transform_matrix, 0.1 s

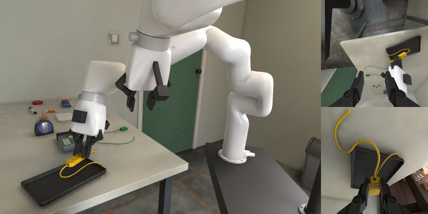R 625 -18 80, 9 34 -94, -96 27 0, 24. L 433 31 261, 18 -31 -93, 86 51 0, 46. Camera 346 529 382, 7 -96 -26, -99 -9 6
right matrix: -0.254 -0.963 0.093 0.625 -0.902 0.271 0.338 -0.018 -0.350 0.002 -0.937 0.080; gripper: 0.024
left matrix: -0.473 0.862 0.181 0.433 0.807 0.506 -0.305 0.031 -0.355 0.002 -0.935 0.261; gripper: 0.046

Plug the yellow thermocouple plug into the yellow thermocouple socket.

right matrix: -0.284 -0.952 0.112 0.634 -0.890 0.305 0.339 -0.006 -0.357 -0.004 -0.934 0.053; gripper: 0.000
left matrix: -0.472 0.863 0.180 0.433 0.807 0.506 -0.305 0.030 -0.354 0.001 -0.935 0.261
